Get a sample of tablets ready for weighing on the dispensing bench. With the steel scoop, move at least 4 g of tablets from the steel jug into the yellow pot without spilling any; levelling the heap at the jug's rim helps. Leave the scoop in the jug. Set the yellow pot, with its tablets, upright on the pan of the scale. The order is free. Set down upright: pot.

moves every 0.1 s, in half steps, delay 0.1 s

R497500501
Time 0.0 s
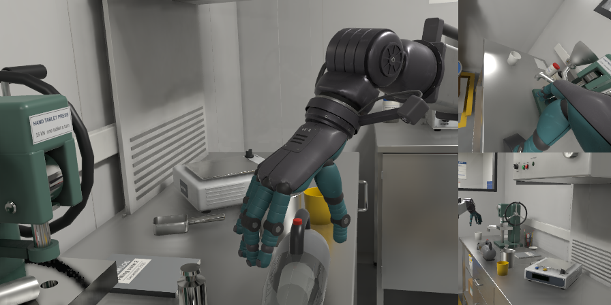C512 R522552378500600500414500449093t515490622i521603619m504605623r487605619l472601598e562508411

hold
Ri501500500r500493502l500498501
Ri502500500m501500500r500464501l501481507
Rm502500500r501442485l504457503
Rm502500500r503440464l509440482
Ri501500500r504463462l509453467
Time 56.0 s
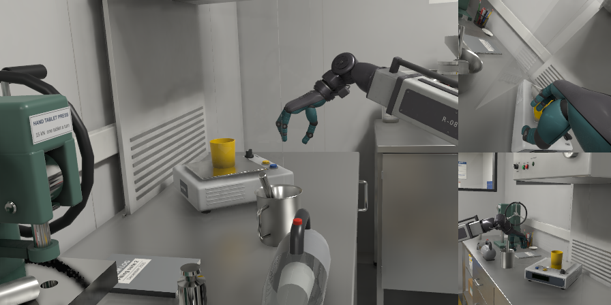C512 R542561578482598505402482502041t515519622i521575623m504575623r488576620l472577607e594525561

R498498499e498506504
Re498506504
Re499506502
Re499508502
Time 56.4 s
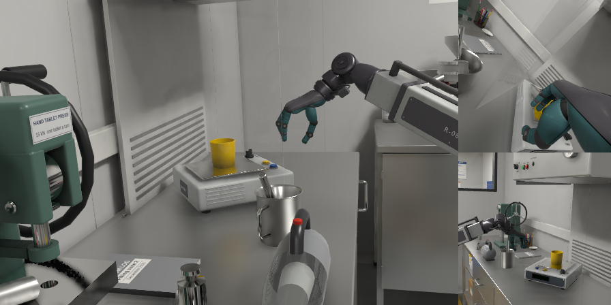C512 R542561578482598505402482502041t515519622i521575623m504575623r488576620l472577607e593527561

Re499506502
Re501506503
Re501506503
Re499506502
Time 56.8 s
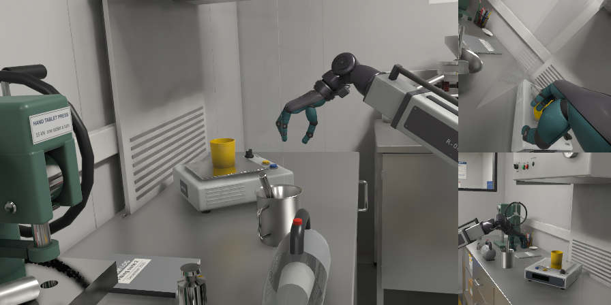C512 R542561578482598505402482502041t515519622i521575623m504575623r488576620l472577607e593528562

Re501506503
Re501506503
Re501506503
Re501506503
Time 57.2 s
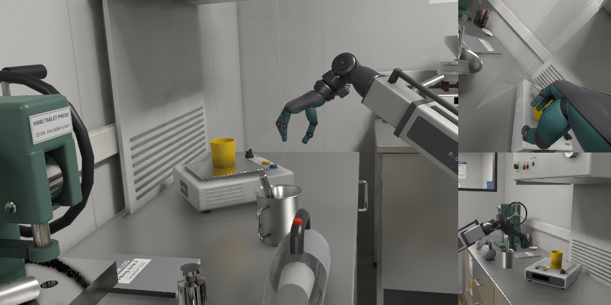C512 R542561578482598505402482502041t515519622i521575623m504575623r488576620l472577607e592529563

Re501506503
Re501506503
Re501506503
Re501506503
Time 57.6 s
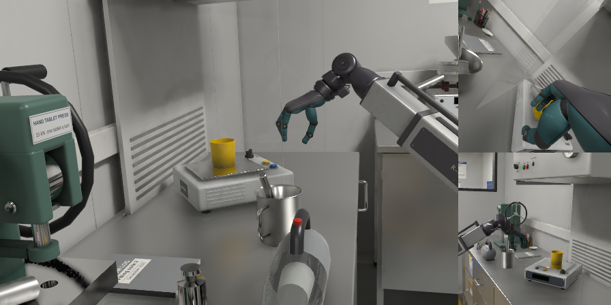C512 R542561578482598505402482502041t515519622i521575623m504575623r488576620l472577607e592531563

Re501506503
Re500506504
Re498506504
Re499504502
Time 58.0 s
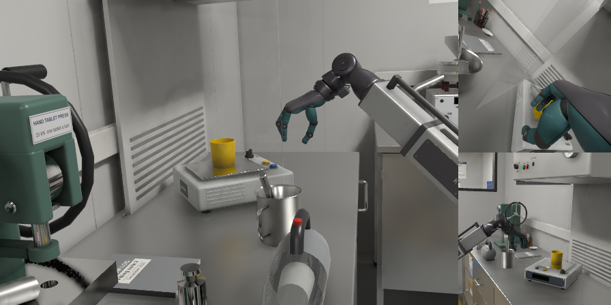C512 R542561578482598505402482501041t515519622i521575623m504575623r488576620l472577607e591532564

Re501506503
Re501506503
Re499504502
Re499504502
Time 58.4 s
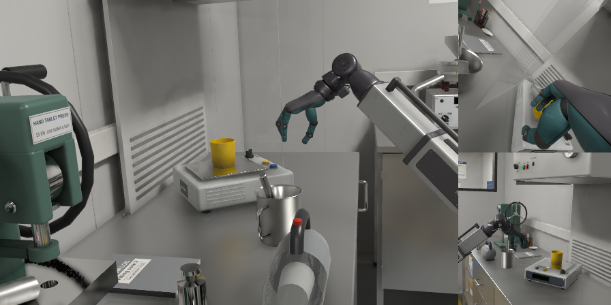C512 R542561578482598505402482501041t515519622i521575623m504575623r488576620l472577607e591533564

Re499504502
Re499504502
R499500497e501504503
Re502504501
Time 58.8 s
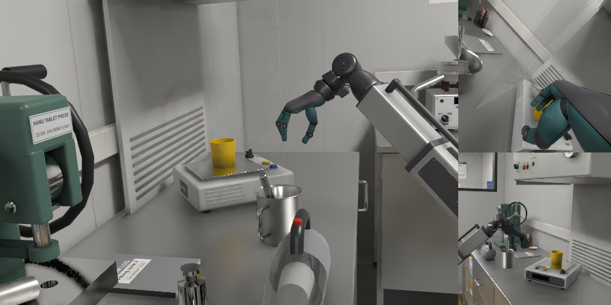C512 R542561578482598505402482501041t515519622i521575623m504575623r488576620l472577607e591533565

Re500504500
hold
Re500502500
hold
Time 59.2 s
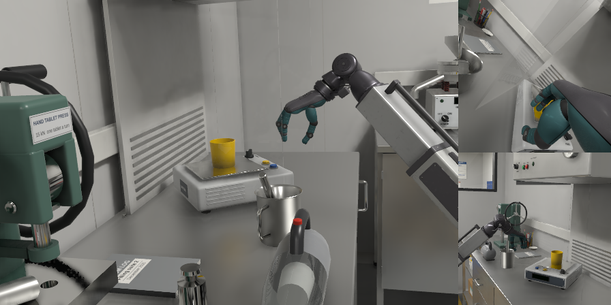C512 R542561578482598505402482501041t515519622i521575623m504575623r488576620l472577607e590533565

hold
R498500499
hold
hold
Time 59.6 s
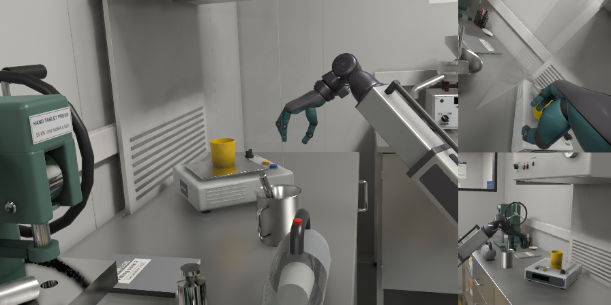C512 R542561578482598505402482501041t515519622i521575623m504575623r488576620l472577607e590534565

R499500497
hold
hold
hold
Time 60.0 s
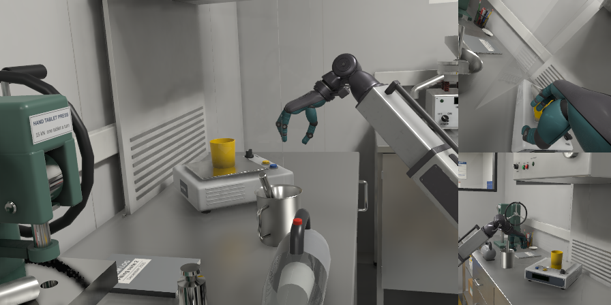C512 R542561578482598505402482501041t515519622i521575623m504575623r488576620l472577607e590534565

hold
R503508479508494506500t500502500i500498500m500498500r500498500l500498500
R508516462517486510500t500504500m500499500
R512520448523480512500t500512497i500494499m500496499l500499500
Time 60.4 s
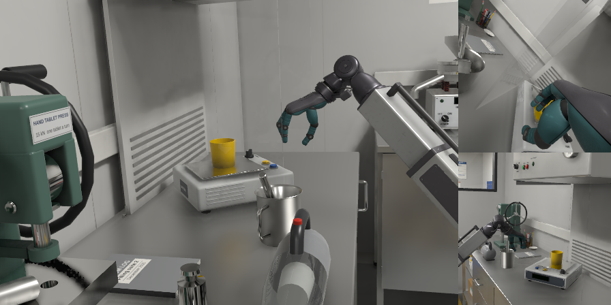C512 R542562576479598508402480498039t515520622i521574623m504574623r488575620l472576607e591535563

R512522444524478515500t500501500i500499500m500499500
R511524439524478515500
R511524441524478515500l500499500
R509522440524476515500
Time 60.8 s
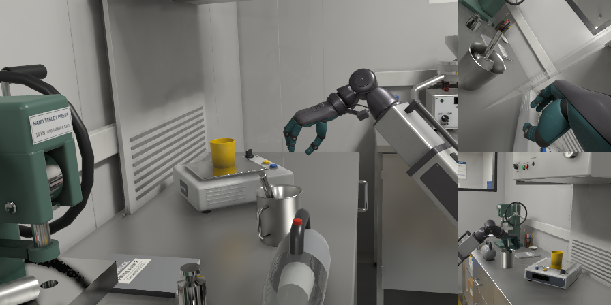C512 R545567564467592522407472478034t515523622i521572623m504573623r488574620l472575607e598544552

R508522442525476513500
R506520442525476513500l501499500
R502518442525476513500
R496516444526476511500
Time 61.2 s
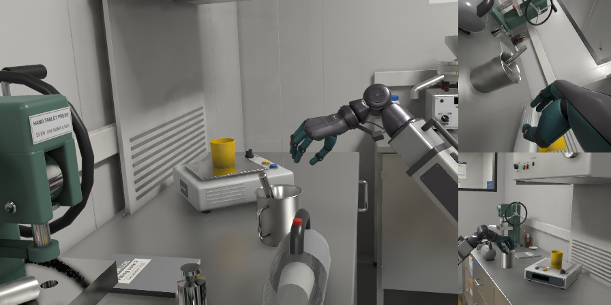C512 R546571553453583531416468457035t515522622i521573623m504573623r488574620l473574607e604553541

R491514446526476511500
R485510445525474509500
R480508445525474507500
R479506445525474507500
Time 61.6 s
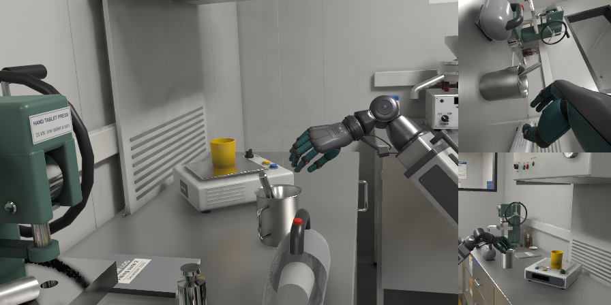C512 R544573543442573536426472439036t515522622i521573623m504573623r488574620l473574607e606559532

R479504445525474507500
R476502446525474507500
R473500447528474506500
R476500446528474506500
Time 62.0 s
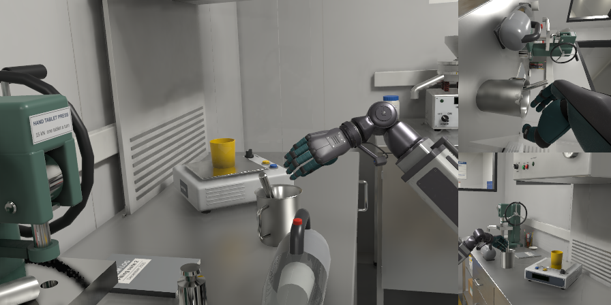C512 R538574530431561538442484420036t515522622i521573623m504573623r488574620l473574607e603562526

R476500446528476506500
R478500446529478504500
R478500446530478502500
R480502447531480503500
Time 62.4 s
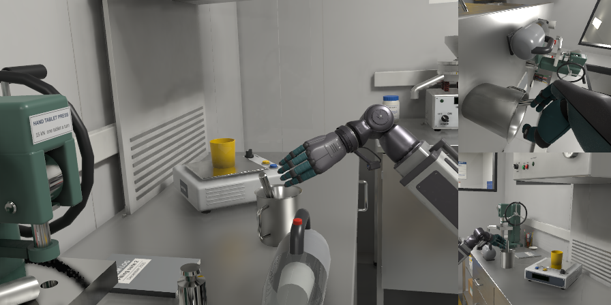C512 R533573519423551538457501410036t515522622i521573623m504573623r488574620l473574607e599562518

R480504452531482503500
R479504458534486502500
R477504463537490501500
R478500471536494503500
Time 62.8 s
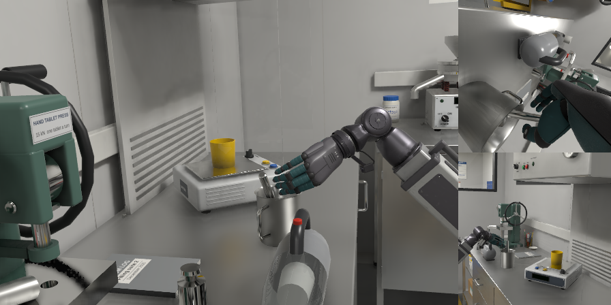C512 R530573510418541539466520408036t515522622i521573623m504573623r488574620l473574607e595561510

R482496477536498503500
R482492486532500501500
R484490493526500501500
R490494498515500500500
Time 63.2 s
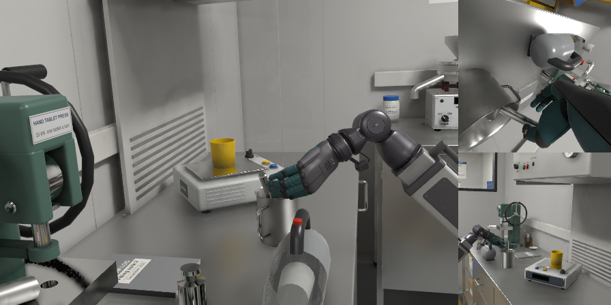C512 R525572506416528547468545417036t515522622i521573623m504573623r488574620l473574607e592560501

R496498498
hold
R498500499500500500500
hold
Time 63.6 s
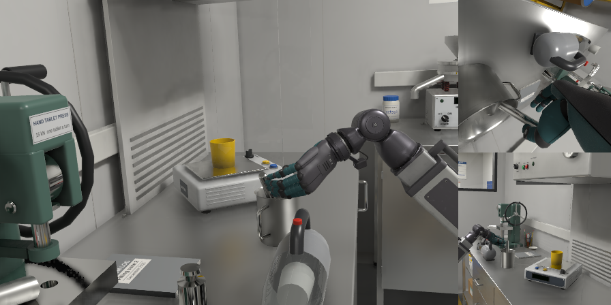C512 R525571505416525548468548419036t515522622i521573623m504573623r488574620l473574607e591560499

hold
R498502499
hold
R497502501
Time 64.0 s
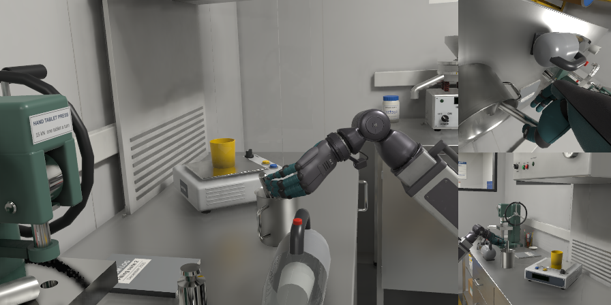C512 R525571505416525548468548419036t515522622i521573623m504573623r488574620l473574607e591560499

hold
hold
hold
hold
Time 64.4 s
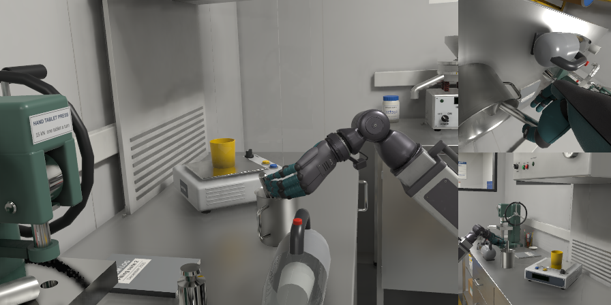C512 R524571506416525548468548419036t515522622i521573623m504573623r488574620l473574607e591560499

hold
hold
hold
hold
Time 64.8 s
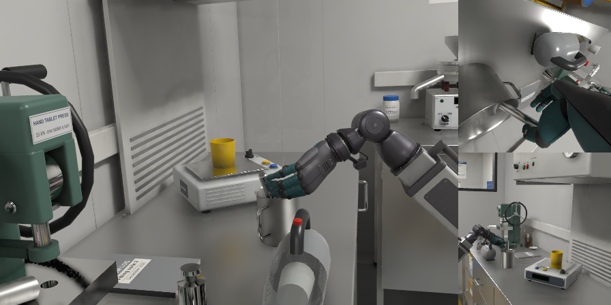C512 R524571506416525548468548419036t515522622i521573623m504573623r488574620l473574607e591560499

hold
R489504506498498499500
R481508513499496497500
R477510516499496497500
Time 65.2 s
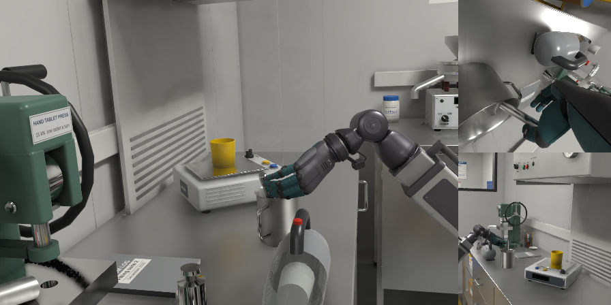C512 R523572507416526547469548418036t515522622i521573623m504573623r488574620l473574607e590560500

R480508515499496497500
R487506510499498497500
hold
hold
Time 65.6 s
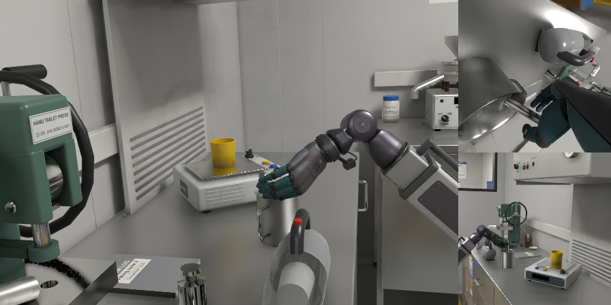C512 R520573509415528545471548417036t515522622i521573623m504573623r488574620l473574607e586560504

hold
hold
hold
hold
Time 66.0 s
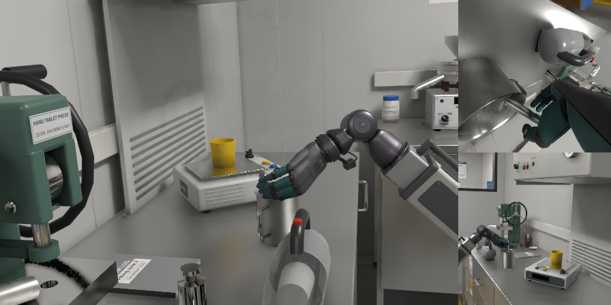C512 R520573509415528545471548417036t515522622i521573623m504573623r488574620l473574607e586560504

R498500499
hold
hold
Rt500504500i500497500m500496500r500496500l499494500
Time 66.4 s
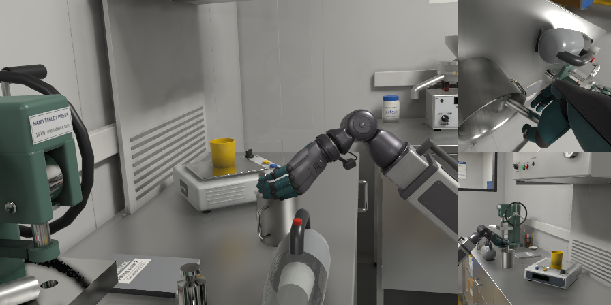C512 R520573509415528545471548417036t515522622i521573623m504573623r488574620l473574607e586560504

Rt500507500i500493500m500493500r500493500l499491500
Rt500510500i500491500m500490500r500490500
Rt500511500i500490499m500490500r500489500l500494500
Rt500504500i500494499m500495500r500494500
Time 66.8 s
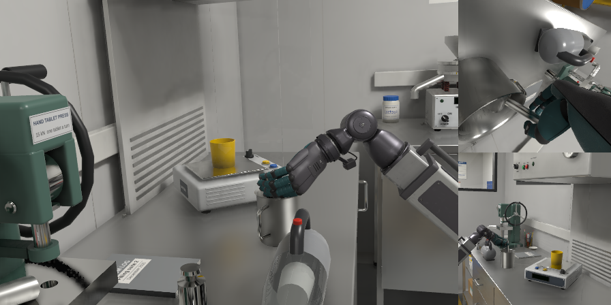C512 R520573509415528545471548417019t515530622i521565623m504564623r488565620l472565607e586560504

Rt500499500i500496500m500499500r500495500l500497500
Rt500505498i500501500m500498499r500498499l500496500
Rt501515494i500496499m500495498r500498499
Rt502523491i500492498m501494498r500497499
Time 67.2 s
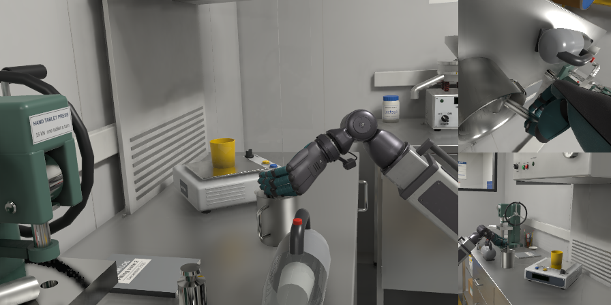C512 R520573509415528545471548417015t515532622i521562623m504562623r487561620l472560608e586560504

Rt502522491i499490497m501493497
Ri499489497m501492497
Rr501495498l500499500
hold
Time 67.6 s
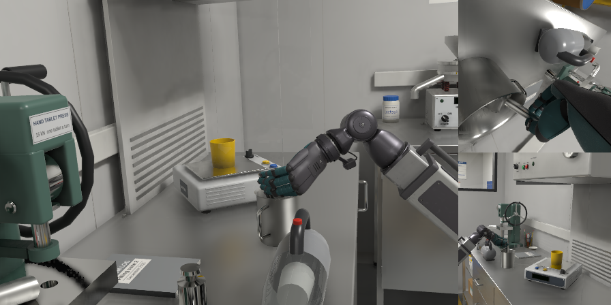C512 R520573509415528545471548417012t516534621i521561622m504561623r487561620l472559607e586560504

Rm500492497
hold
Rt502521491r500497499
hold
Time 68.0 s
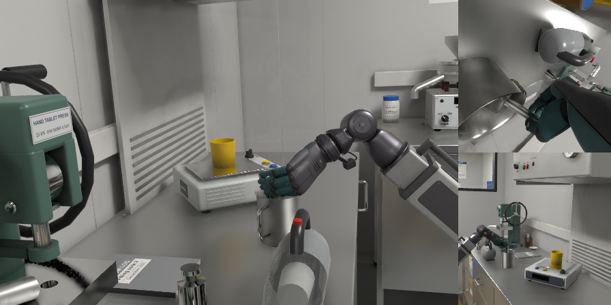C512 R520573509415528545471548417012t516534622i521561622m504561623r488561619l472558607e586560504

hold
hold
hold
hold
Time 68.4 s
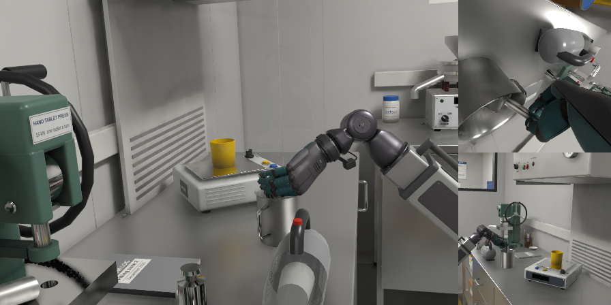C512 R520573509415528545471548417012t516534622i521561622m504561623r487561620l472558607e586560504

hold
hold
hold
hold
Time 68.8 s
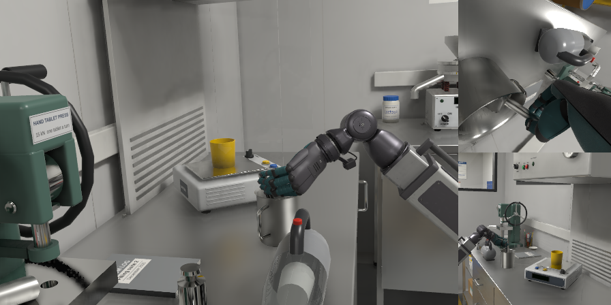C512 R520573509415528545471548417012t516534622i521561622m504561623r487561620l472558607e586560504

hold
hold
hold
hold
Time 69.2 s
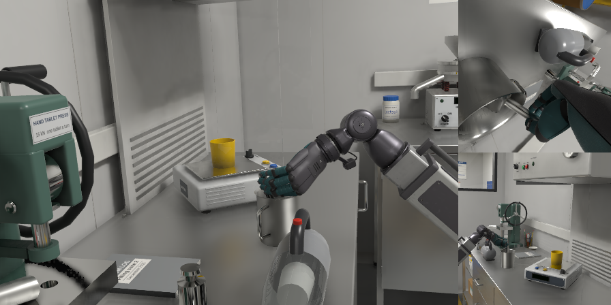C512 R520573509415528545471548417012t516534622i521561622m504561623r487561620l472558607e586560504

hold
hold
hold
hold
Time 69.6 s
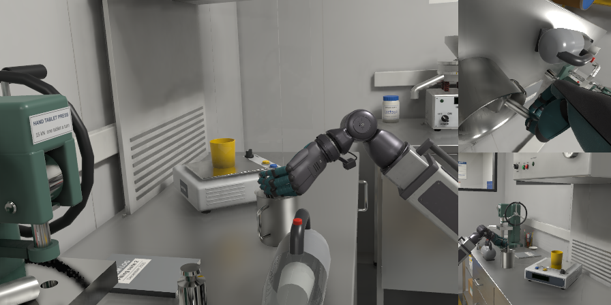C512 R520573509415528545471548417012t516534622i521561622m504561623r487561620l472558607e586560504

hold
hold
hold
hold
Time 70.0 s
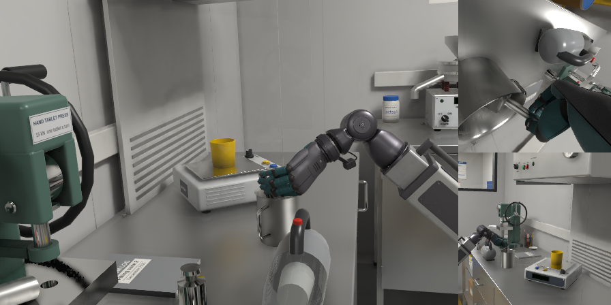C512 R520573509415528545471548417012t516534622i521561622m504561623r487561620l472558607e586560504

hold
hold
hold
hold
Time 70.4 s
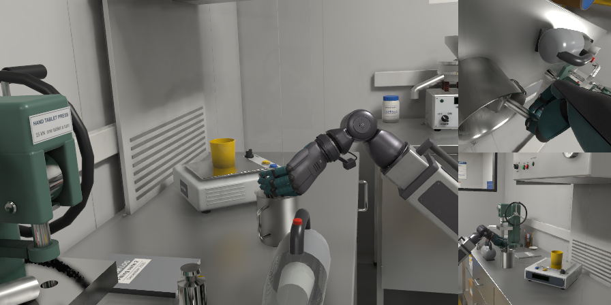C512 R520573509415528545471548417012t516534622i521561622m504561623r487561620l472558607e586560504

hold
hold
hold
Rt501520492r501496499
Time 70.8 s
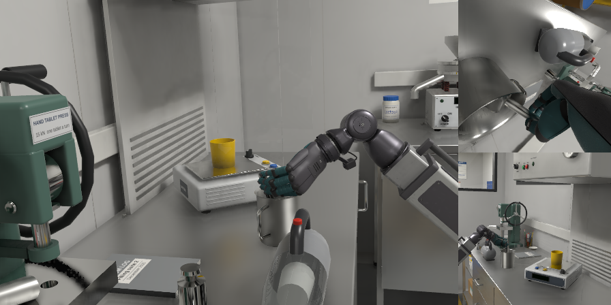C512 R520573509415528545471548417012t516534622i521561622m504561623r487561620l472558607e586560504

hold
hold
hold
hold
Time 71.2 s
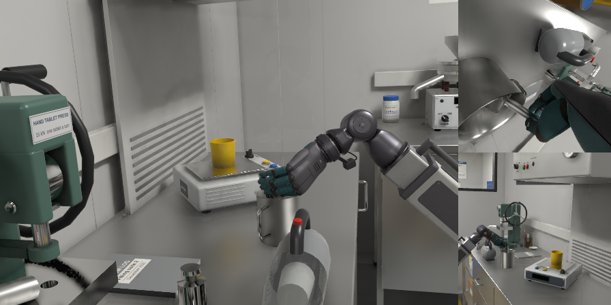C512 R520573509415528545471548417012t515534622i521561622m504561623r488561620l472558607e586560504

hold
hold
hold
hold
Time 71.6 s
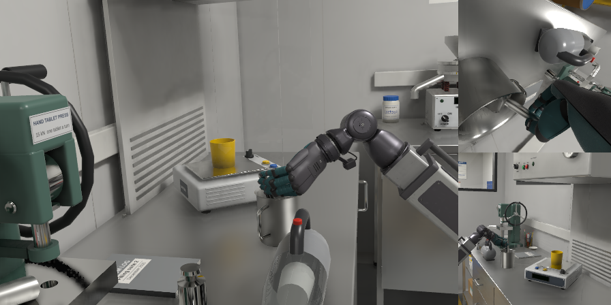C512 R520573509415528545471548417012t515534622i521561622m504561623r488561620l472558607e586560504

hold
hold
hold
hold
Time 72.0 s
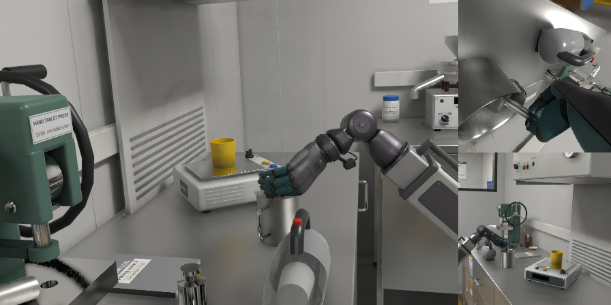C512 R520573509415528545471548417012t515534622i521561622m504561623r488561620l472558607e586560504

hold
hold
hold
hold
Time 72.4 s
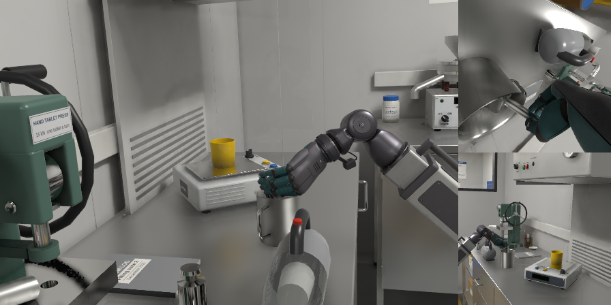C512 R520573509415528545471548417012t515534622i521561622m504561623r488561620l472558607e586560504

hold
hold
hold
hold
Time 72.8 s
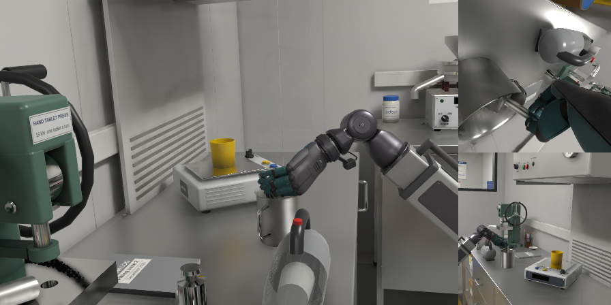C512 R520573509415528545471548417012t515534622i521561622m504561623r488561620l472558607e586560504

hold
hold
hold
hold
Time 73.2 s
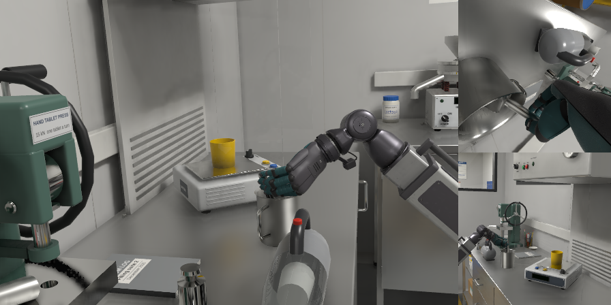C512 R520573509415528545471548417012t515534622i521561622m504561623r488561620l472558607e586560504

Rt502520492i500490497m500491496
hold
hold
hold
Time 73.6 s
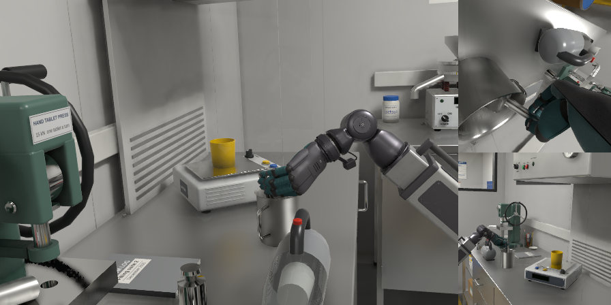C512 R520573509415528545471548417012t516534622i521560622m504561623r488561620l472558607e586560504

hold
hold
hold
hold
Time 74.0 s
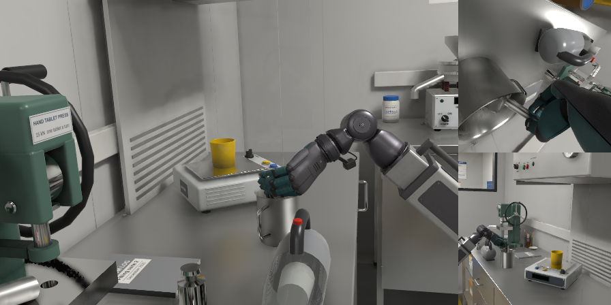C512 R520573509415528545471548417012t516534622i521560622m503561623r488561620l472558607e586560504

hold
hold
hold
hold
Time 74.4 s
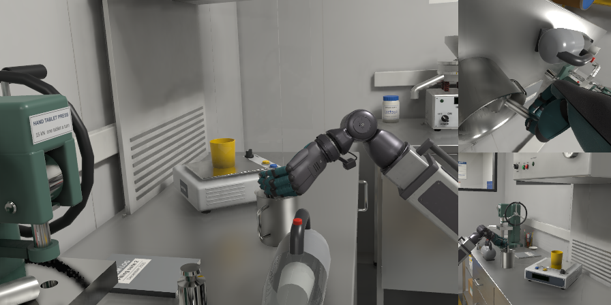C512 R520573509415528545471548417012t516534622i521560622m503561623r488561620l472558607e586560504

hold
hold
hold
hold
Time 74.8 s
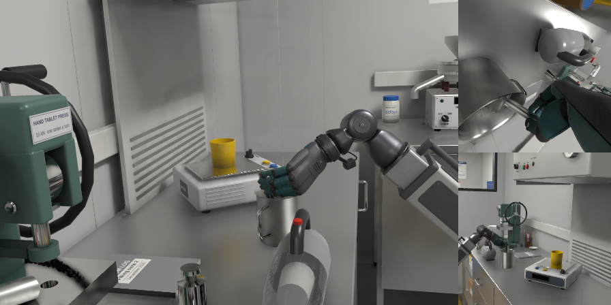C512 R520573509415528545471548417012t516534622i521560622m503561623r488561620l472558607e586560504

hold
hold
hold
hold
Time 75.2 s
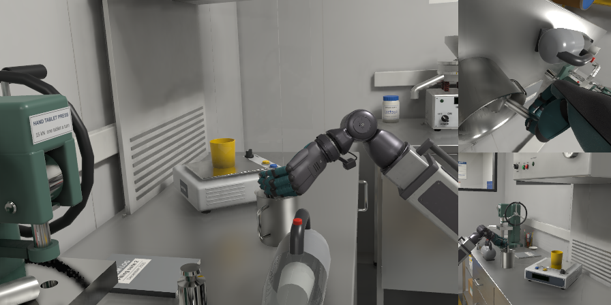C512 R520573509415528545471548417012t516534622i521560622m503561623r488561620l472558607e586560504

hold
hold
hold
hold
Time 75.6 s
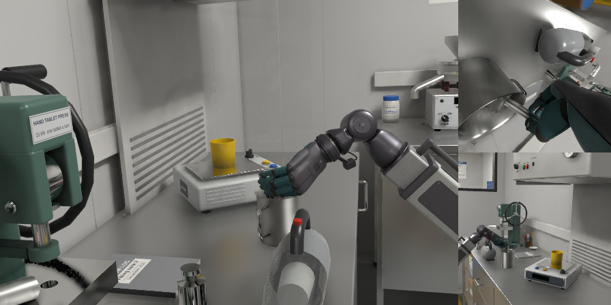C512 R520573509415528545471548417012t516534622i521560622m503561623r488561620l472558607e586560504

hold
hold
hold
hold
